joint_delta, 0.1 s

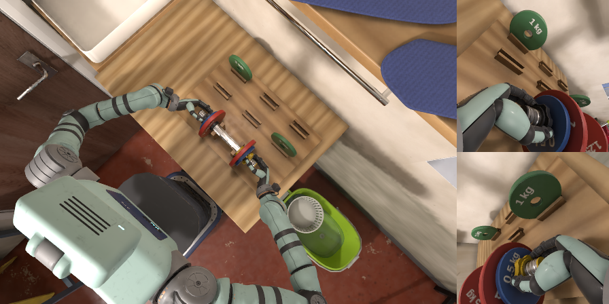R joints 54 73 -83 117 111 6 82, 441 -120 85, 8 100 0, 67 -5 -74, 39, tips 22 14 104, 17 65 105, 2 66 105. L joints 17 41 -23 107 99 -46 84, 456 98 85, -8 -100 -1, -80 6 60, 40, tips 17 -12 105, 18 -65 105, 3 -65 105. Torso joints 239. Base. Camera 313 -148 1067, 10 10 -99, 65 -76 -1

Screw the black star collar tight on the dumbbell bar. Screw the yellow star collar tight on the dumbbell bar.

R505501496501504498502480t501527493i499482496m501492498 L495497503501500503487485t487470490i499519495m501511497 B500500500
